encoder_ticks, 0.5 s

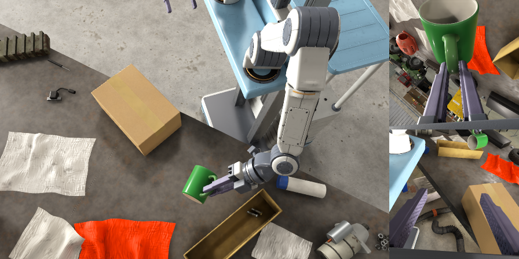R joints 23 0 144 56 81 22, 496 -60 363, 0 89 -45, 98 8 16, 80. L joints 71 27 118 76 47 -76, 584 539 259, 75 0 -66, -55 55 -63, 14. Torso joints 909. Camera 661 649 1066, -10 -35 -93, -96 29 0
2311,2049,3689,2688,2967,2304,80,2859,2351,3396,2913,2588,1181,14,909

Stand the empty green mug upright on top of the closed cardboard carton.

2311,2049,3689,2688,2967,2303,80,2753,2293,3469,2861,2560,1520,0,909
